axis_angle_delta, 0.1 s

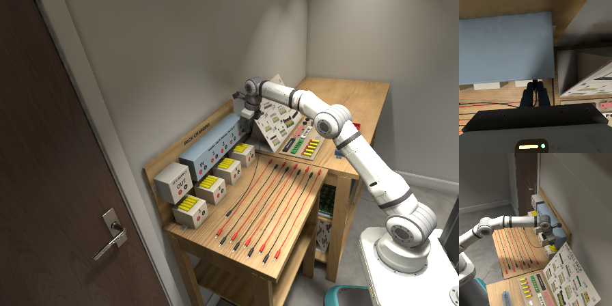R 612 -469 177, 23 -10 -97, -38 -93 1, 9. Base. Camera 454 681 821, 18 -81 -55, -98 -14 -12

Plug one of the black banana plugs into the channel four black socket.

position: 1.1 -0.4 0.0; rotation: -0.47 -0.88 0.01 0.6; gripper: 0.0
base: 0.0 0.0 0.0
